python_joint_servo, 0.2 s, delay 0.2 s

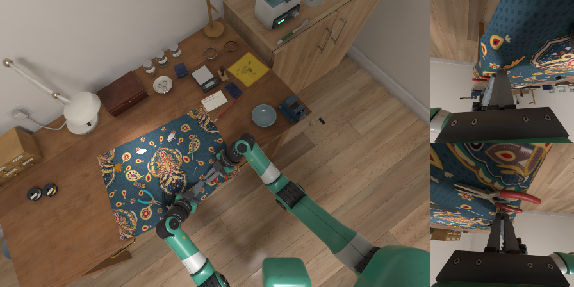R joints 8 56 58 -133 99 113, 546 -94 767, 21 70 -68, -96 29 0, 6. L joints -10 60 49 -139 85 122, 554 -63 766, 21 -70 -68, 96 28 0, 0. Torso joints 95. Base. Camera 353 -63 1697, 28 -17 -95, -74 -66 -10
right.servo_j([0.131, 0.977, 1.005, -2.319, 1.736, 1.978])
right.gripper.move(0.006)
left.servo_j([-0.180, 1.041, 0.858, -2.424, 1.478, 2.127])
left.gripper.move(0.000)
torso.move(0.095)
base.move(0.000, 0.000, 0.000)

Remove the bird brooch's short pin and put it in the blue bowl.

right.servo_j([0.131, 0.973, 1.000, -2.320, 1.730, 1.971])
right.gripper.move(0.003)
left.servo_j([-0.181, 1.040, 0.859, -2.426, 1.478, 2.127])
